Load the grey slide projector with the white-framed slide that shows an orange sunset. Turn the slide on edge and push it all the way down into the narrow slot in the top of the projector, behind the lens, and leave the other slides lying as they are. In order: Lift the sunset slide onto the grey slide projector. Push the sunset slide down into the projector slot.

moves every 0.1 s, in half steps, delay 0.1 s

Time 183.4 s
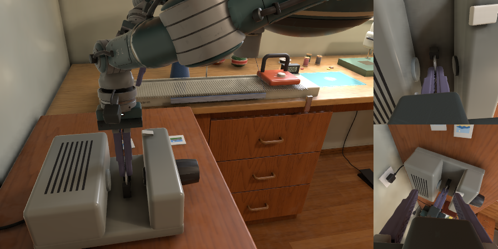C530 R461563412483571431592537514062e510506490 L470595362503599488598499520002e504515332

hold
hold
L500500500500500500514
hold
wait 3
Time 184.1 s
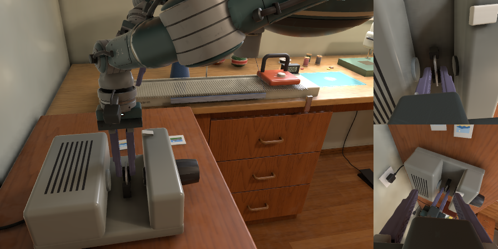C530 R461563412483571431592537514062e510506490 L470595362503599488598499520016e504515332

hold
L500498502
L500490502
L500476502
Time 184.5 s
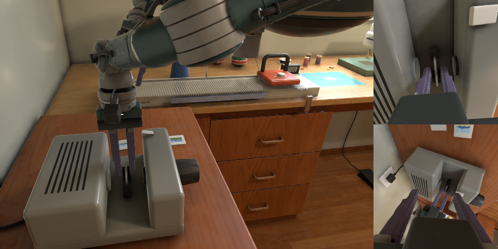C530 R461563412483571431592537514062e510506490 L470594362503599488598499520016e504515332

L498452502
L499428504
L498408504
L499404504
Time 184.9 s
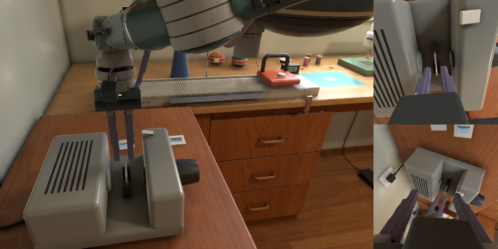C530 R461563412483571431592537514062e510506490 L470581363503599489598500520016e502509328

L499420504
L499450504
L500478502
hold
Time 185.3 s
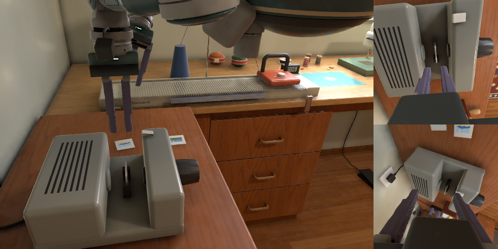C530 R461563412483571431592537514062e510506490 L469569364503599489598500520016e501503327

hold
hold
hold
hold
